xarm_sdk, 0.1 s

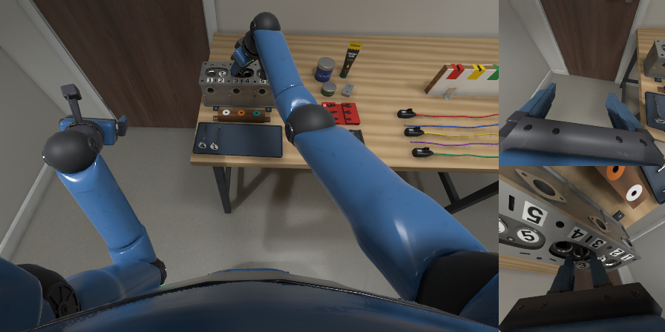R 810 18 134, 41 35 -84, -67 74 -2, 30. L 513 366 211, 80 29 -53, 15 -94 -29, 94. Camera 97 -2 671, 51 -1 -86, -3 -100 0
right.set_servo_cartesian([809.5, 17.5, 133.6, -178.6, 32.4, -137.3])
right.set_gripper_position(275)
left.set_servo_cartesian([513.4, 366.0, 211.2, -151.1, -52.8, -14.7])
left.set_gripper_position(850)

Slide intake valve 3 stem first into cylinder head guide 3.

right.set_servo_cartesian([809.9, 17.6, 132.2, -178.6, 32.3, -137.3])
right.set_gripper_position(3)
left.set_servo_cartesian([513.8, 365.9, 211.0, -151.1, -52.7, -14.7])
